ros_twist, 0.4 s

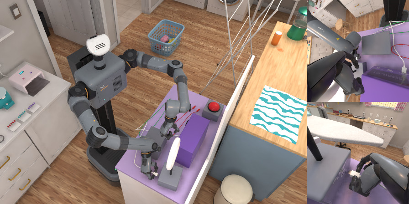R 602 -133 869, 40 21 -89, 30 -95 -8, 6, tips 27 30 108, 25 59 110, 6 44 65, -13 40 58. L 594 36 1117, 48 27 -84, 39 79 48, 16, tips 17 -24 107, 26 -68 109, 6 -44 75, -13 -40 67. Base. Camera 1042 -640 2421, -42 47 -78, 74 67 1

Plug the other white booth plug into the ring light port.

right_twist: {linear: {x: -0.011, y: 0.013, z: 0.032}, angular: {x: -0.23, y: 0.05, z: 0.21}}
right_gripper: {position: 0.000}
right_thumb: {thumb_x: 0.000, thumb_y: 0.000, thumb_z: 0.000}
right_index: {index_x: 0.000, index_y: 0.000, index_z: 0.000}
right_middle: {middle_x: 0.000, middle_y: 0.000, middle_z: 0.000}
right_ring: {ring_x: 0.000, ring_y: 0.000, ring_z: 0.000}
left_twist: {linear: {x: 0.000, y: 0.000, z: 0.000}, angular: {x: 0.00, y: 0.00, z: 0.00}}
left_gripper: {position: 0.016}
left_thumb: {thumb_x: 0.000, thumb_y: 0.000, thumb_z: 0.000}
left_index: {index_x: 0.000, index_y: 0.000, index_z: 0.000}
left_middle: {middle_x: 0.000, middle_y: 0.000, middle_z: 0.000}
left_ring: {ring_x: 0.000, ring_y: 0.000, ring_z: 0.000}
cmd_vel: {linear: {x: 0.000, y: 0.000}, angular: {z: 0.000}}
